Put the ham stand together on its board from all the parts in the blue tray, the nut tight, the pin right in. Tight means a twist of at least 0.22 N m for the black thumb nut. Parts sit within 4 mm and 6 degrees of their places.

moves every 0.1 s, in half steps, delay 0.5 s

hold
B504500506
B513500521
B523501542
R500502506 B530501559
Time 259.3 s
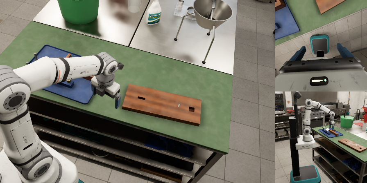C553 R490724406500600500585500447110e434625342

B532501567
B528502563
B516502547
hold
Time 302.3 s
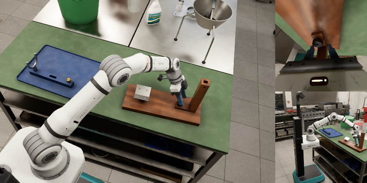C553 R588762439544584469539514591048e499670404

R494510456
R471510467
R459510495
R466510522
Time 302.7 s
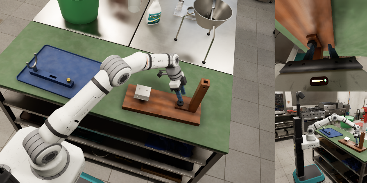C553 R590762445543585468539515591048e501675407

R489510538
R513510540
R535510519
R543510492
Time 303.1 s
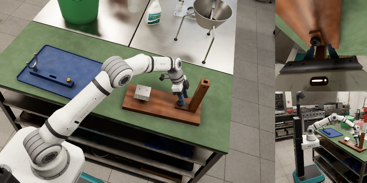C553 R591762438543585469539514591047e501671404

R528510468
R504510455
R475510466
R459510486
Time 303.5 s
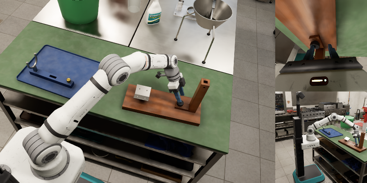C553 R587762444543584468539515591048e499673407

R464510518
R481510538
R510510540
R533510526
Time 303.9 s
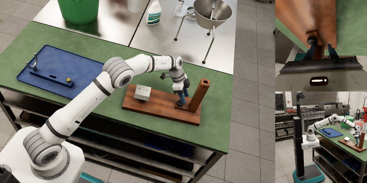C553 R592762440543585468539514591047e502674405

R538510497
R532510472
R518510472
R509510483
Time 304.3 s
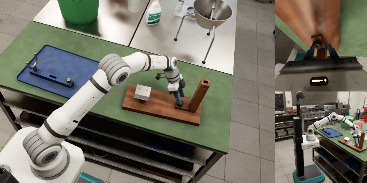C553 R587762440543584468539514591048e499671405

hold
hold
R500496492503492500500
R496486490507484502500
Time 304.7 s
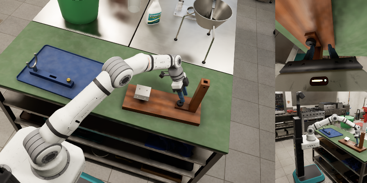C553 R592762443543585468539514591047e502676406

R486486486510472502500
R478490485514462500500
R475498485516458502500
R478500485516462502500
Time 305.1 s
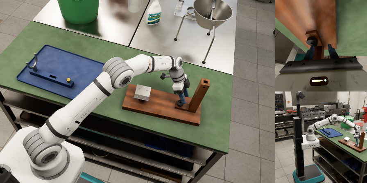C553 R593763441543585468539514591047e502675405

R482508490511470503500
R487518493507480502500
R494528497504488502500
R497530500501496501460
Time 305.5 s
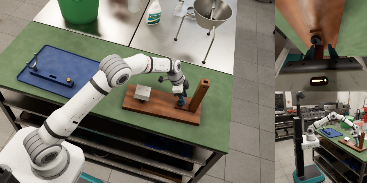C553 R590761439546587482522509597047e499665399

R500520500500500500460
R500508500500500500460
R500500500500500500463
hold
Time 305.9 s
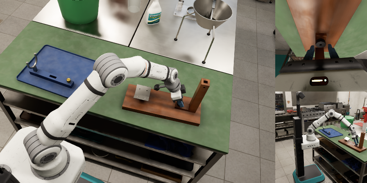C553 R587762437547588498502501600047e496658393

hold
hold
hold
R500500500500514500500
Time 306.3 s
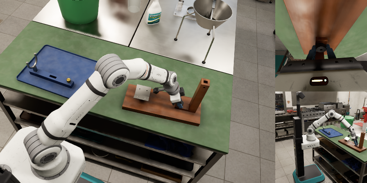C553 R586766437547588501499500600035e497659393

R499500499500528500500
R499500499500534500500
R499500499500536500500
R499500499500536500500
R499500499500536500500
R499500499500536500500
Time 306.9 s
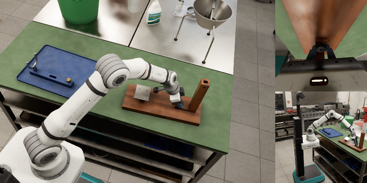C553 R586766436547588498504500600034e497660394

R499500499500536500500
R499500499501528501500
R500500500503518500500
R500500500500500500500
